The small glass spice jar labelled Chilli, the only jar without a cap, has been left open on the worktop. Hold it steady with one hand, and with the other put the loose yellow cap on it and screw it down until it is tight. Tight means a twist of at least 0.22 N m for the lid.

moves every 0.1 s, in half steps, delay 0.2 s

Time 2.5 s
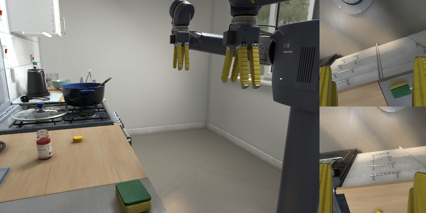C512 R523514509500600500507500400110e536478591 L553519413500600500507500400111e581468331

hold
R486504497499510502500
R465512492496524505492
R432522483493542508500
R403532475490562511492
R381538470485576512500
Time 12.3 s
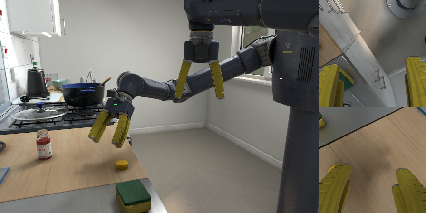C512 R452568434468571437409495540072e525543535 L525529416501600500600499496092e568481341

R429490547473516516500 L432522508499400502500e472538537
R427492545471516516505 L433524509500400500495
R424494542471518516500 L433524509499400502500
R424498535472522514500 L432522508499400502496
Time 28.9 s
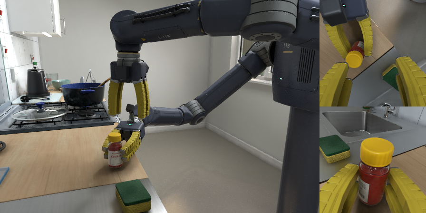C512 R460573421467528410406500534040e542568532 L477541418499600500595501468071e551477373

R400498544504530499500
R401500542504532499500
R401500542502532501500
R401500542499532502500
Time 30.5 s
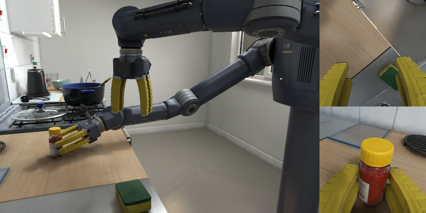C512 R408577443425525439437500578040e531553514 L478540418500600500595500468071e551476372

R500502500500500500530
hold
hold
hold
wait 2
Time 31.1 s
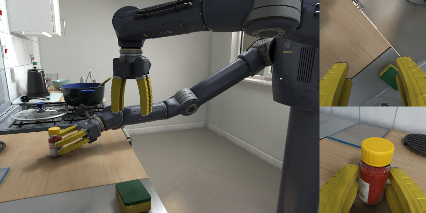C512 R408577443425526439437500577047e531552514 L478540418500600500595500468071e551476372

R502500501
R511498506
R520494515
R536484529e530548553
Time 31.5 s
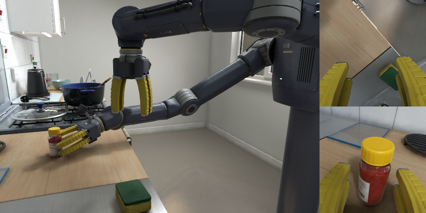C512 R408577443425526439437500578069e531553514 L478540418500600500595500468071e551476372

R553472544e542562569
R559458550e543558572
R556444547
R542448531
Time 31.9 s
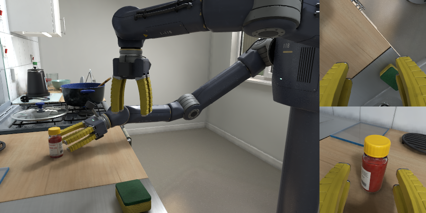C512 R415574449425526439437500578069e536562524 L478540418500600500595500468071e551476372

R527462520
R512480508
R503490503
hold
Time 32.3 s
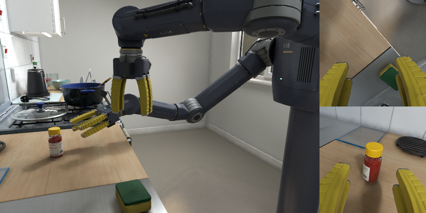C512 R424565456425526439437500578069e542568534 L478540418500600500595500468071e551476372

hold
hold
hold
R500500500
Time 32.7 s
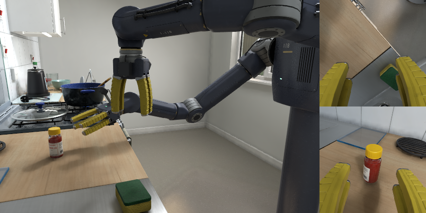C512 R424563457425526439437500578069e542567535 L478540418500600500595500468071e551476372

hold
hold
hold
hold
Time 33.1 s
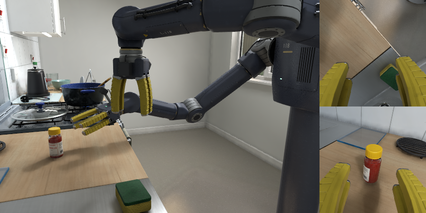C512 R424563457425526439437500578069e542567535 L478540418500600500595500468071e551476372

hold
hold
hold
hold
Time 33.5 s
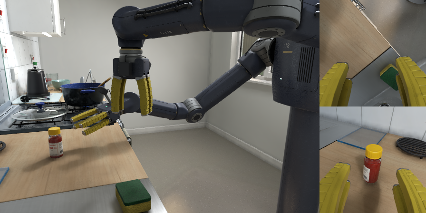C512 R424563457425526439437500578069e542567535 L478540418500600500595500468071e551476372

done
